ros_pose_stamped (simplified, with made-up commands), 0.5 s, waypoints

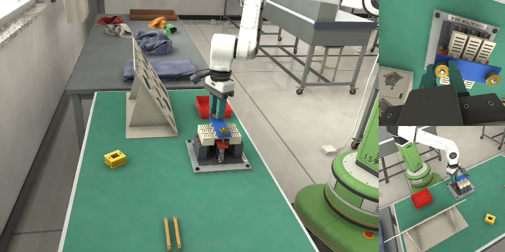R 815 -158 139, 0 0 -100, -5 100 0, 26. Base. Camera 1409 638 639, -46 -74 -49, -86 50 4
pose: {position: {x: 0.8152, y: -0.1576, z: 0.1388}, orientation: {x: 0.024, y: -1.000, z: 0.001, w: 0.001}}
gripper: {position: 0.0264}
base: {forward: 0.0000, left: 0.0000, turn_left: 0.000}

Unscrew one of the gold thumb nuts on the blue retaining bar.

pose: {position: {x: 0.8156, y: -0.1575, z: 0.1388}, orientation: {x: 0.155, y: -0.988, z: 0.001, w: 0.001}}
gripper: {position: 0.0414}
